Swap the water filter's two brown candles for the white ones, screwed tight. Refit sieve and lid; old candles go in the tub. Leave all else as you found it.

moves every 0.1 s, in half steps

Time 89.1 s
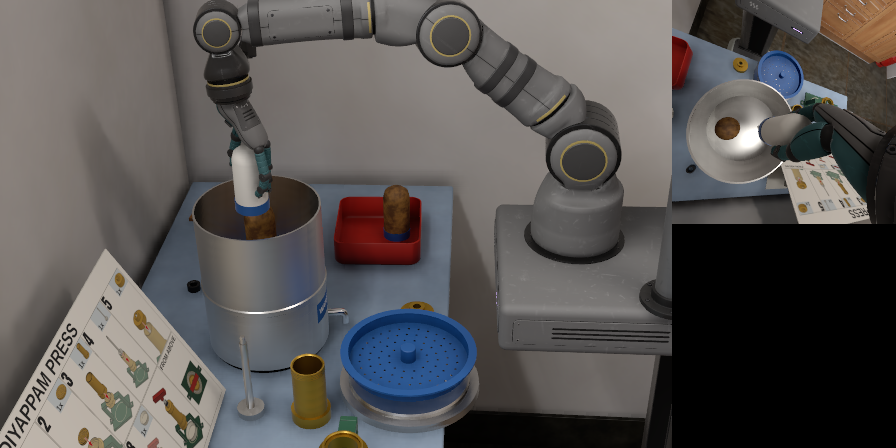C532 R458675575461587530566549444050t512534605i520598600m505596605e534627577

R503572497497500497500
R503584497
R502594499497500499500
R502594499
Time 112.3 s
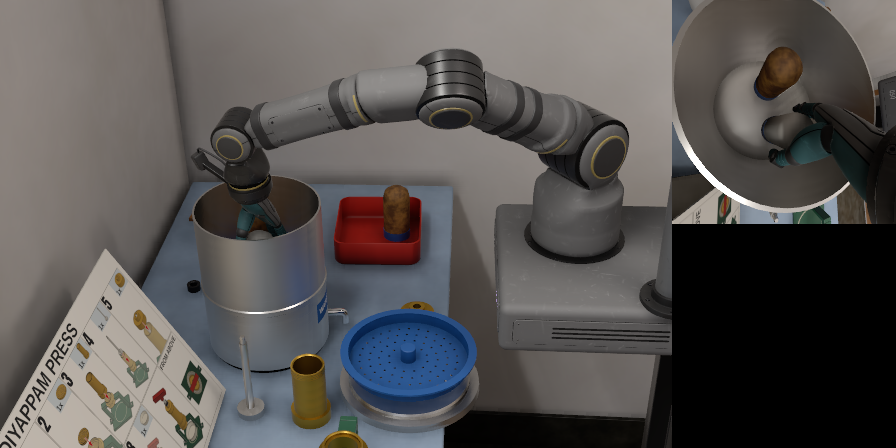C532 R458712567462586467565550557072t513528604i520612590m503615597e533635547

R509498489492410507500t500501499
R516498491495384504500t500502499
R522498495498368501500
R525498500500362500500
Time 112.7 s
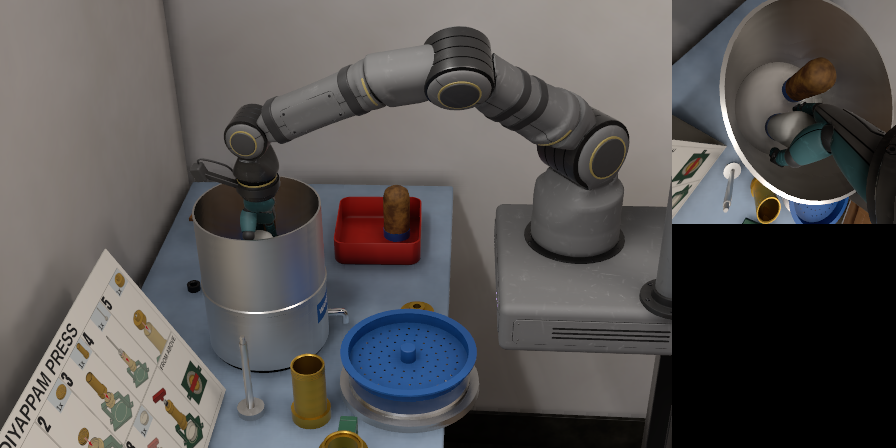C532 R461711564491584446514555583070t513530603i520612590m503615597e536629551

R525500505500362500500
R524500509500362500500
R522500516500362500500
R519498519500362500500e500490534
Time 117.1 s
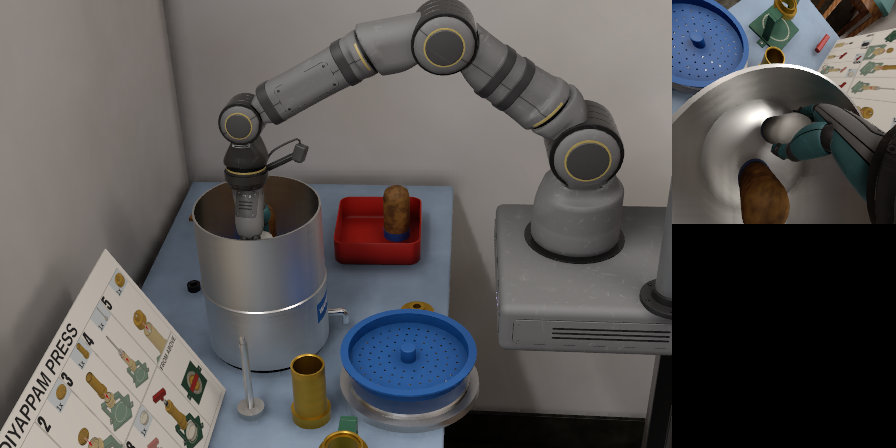C532 R464712577517587546469549418051t513536604i519601598m503600604e533628574

R516502491500634500500
R515500489499634498500
R512500486499634498500
R507500483499632498500e514488453
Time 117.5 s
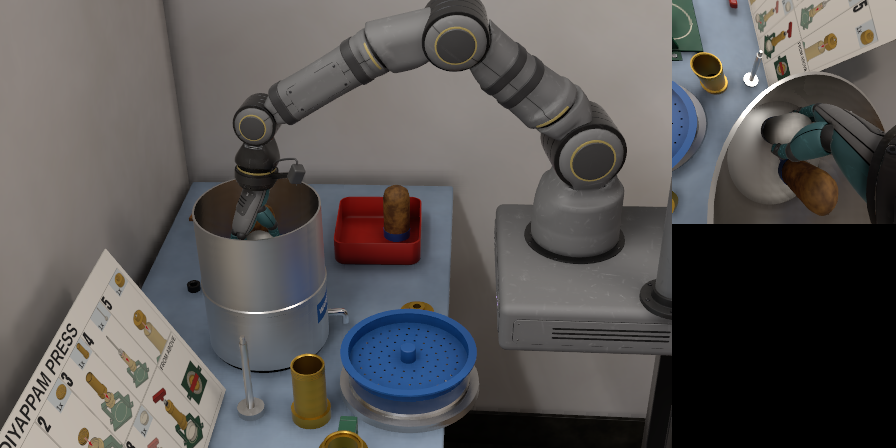C532 R468712573546587517418549470051t513536604i519601598m503600604e536624569

R505500482500634500500
R500500481500634500500
R496500482500634500500
R493500483499634498500
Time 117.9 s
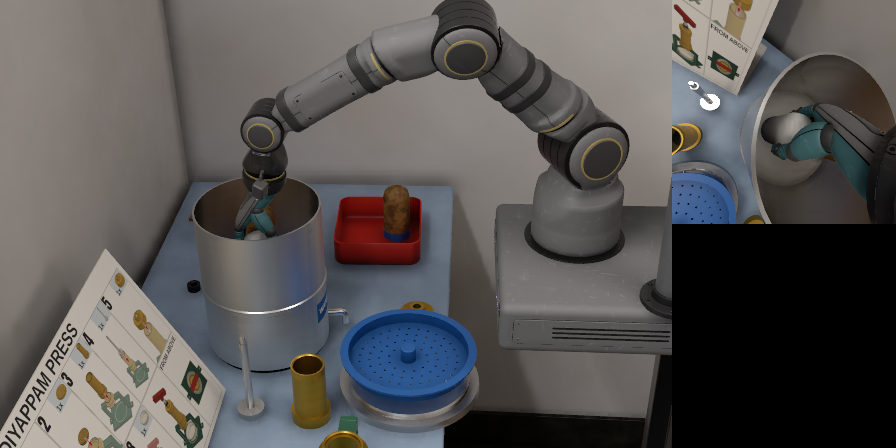C532 R468712568542587476424549543051t513536604i519601598m503600604e538623560

R487500485499634498500
R484502488500634500500
R483500493500634500500
R482500495500630500500
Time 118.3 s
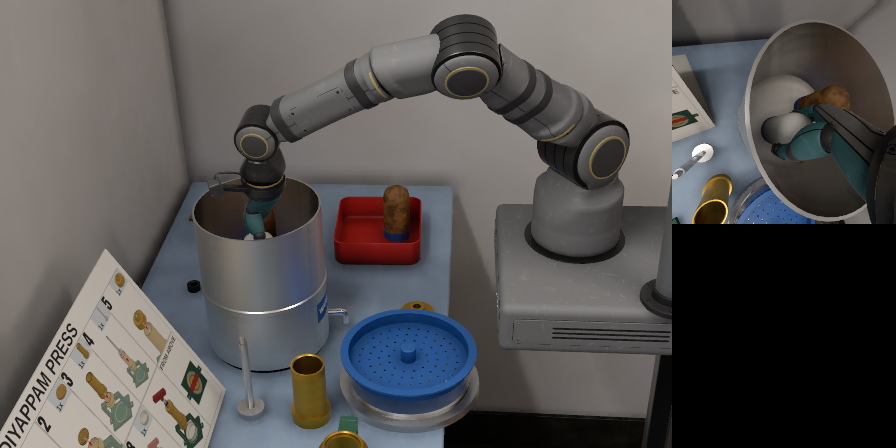C532 R464712565509587452483549586051t513536604i519601599m503600604e538626552

R483500499498610501500
R488500502498584501500
R494500502498548501500
R498500501499522498500
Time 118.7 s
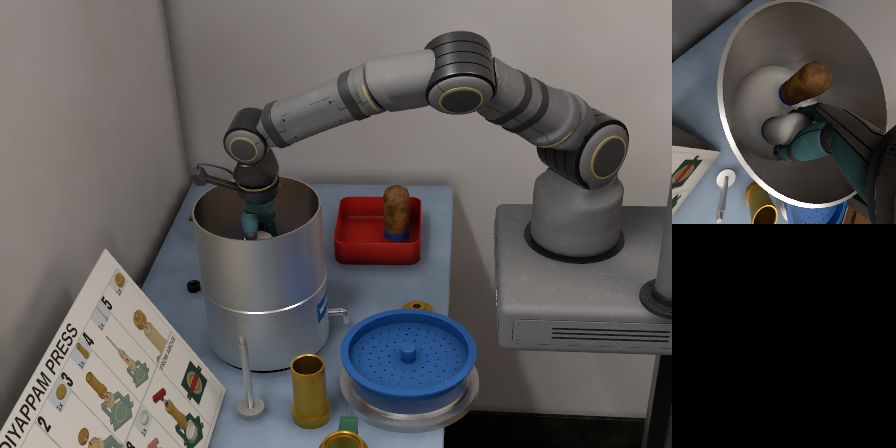C532 R461712565486587453524549584051t510537604i521601599m504600604e536630548

hold
hold
hold
R501500502498510501500
R499500503498518501500
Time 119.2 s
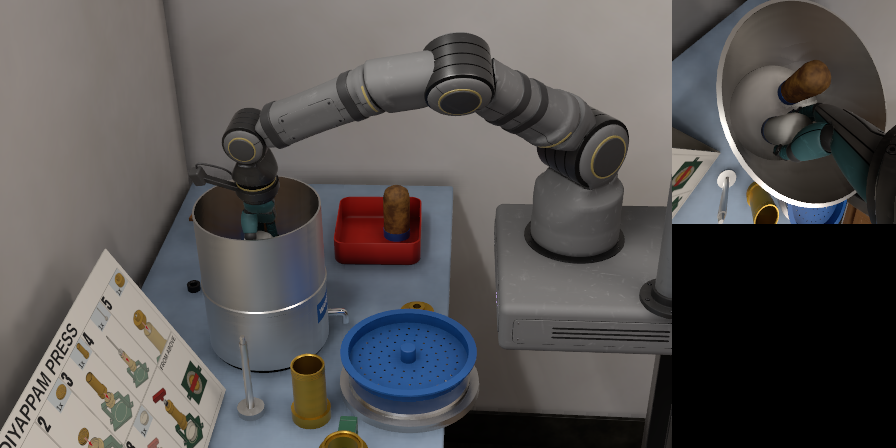C532 R461712565485587453526549583051t510537604i521601599m504600604e535631548

R499500503498524501500
R499500503498526501500
R499500503
hold
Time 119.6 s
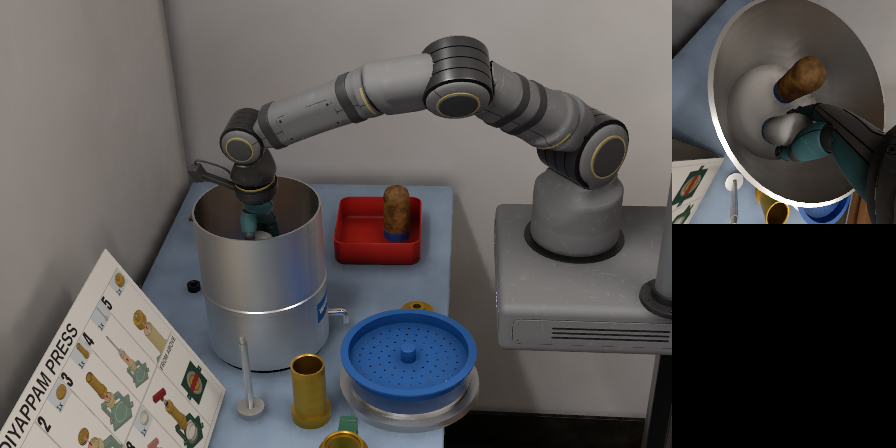C532 R460712565479587456536549580051t507537603i522601599m505601603e535632548

hold
hold
Rt504479504i502508495m500512495
Rt507473504i502506496m500515492
Rt509471504i502506496m501515492
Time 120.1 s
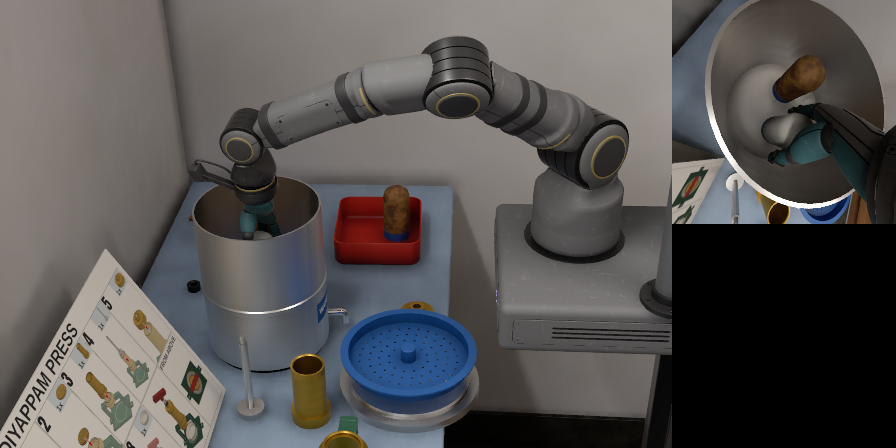C532 R460712565479587455537549579076t512520607i524605596m505612599e535632548

R500500500500504500500t501482500i502506495m501510493
Rt496500499i501506495m500502499e500506494
Rt490508497i500504496m500498502
Rt487509496m500496503
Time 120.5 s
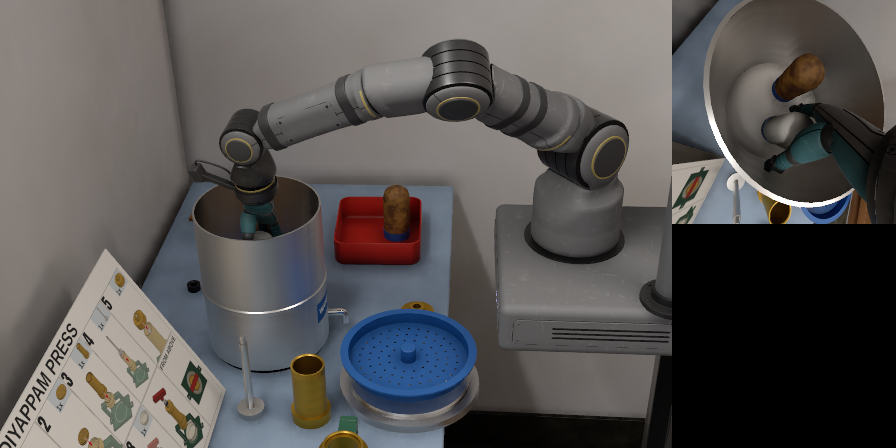C532 R460712565478587456538549578080t508517606i525609593m506616596e535632547

Rt492506497i498502498m499497502
Rt499502499i499502498
Rt503500501
hold
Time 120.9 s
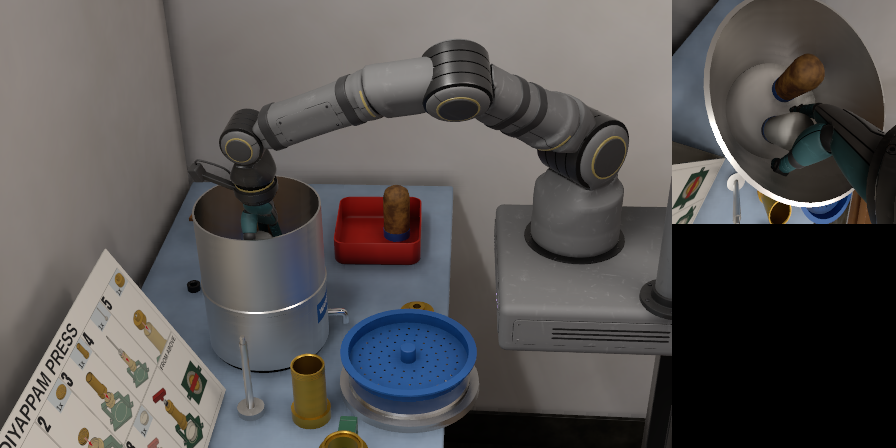C532 R460712565478587456538549578077t504521605i523608594m505614598e535632547

Rt502499501
hold
Rt508488500i498505496m499501499
Rt506489500m499501500
Rt504499501i498504497
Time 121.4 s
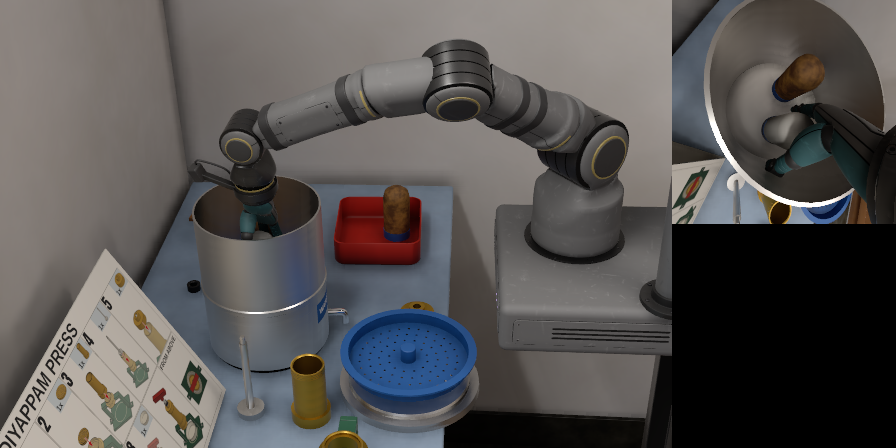C532 R460712565478587456538549578080t510513606i522611592m504614597e535632547

Rt501505500i499501499
hold
Rt500502500
hold
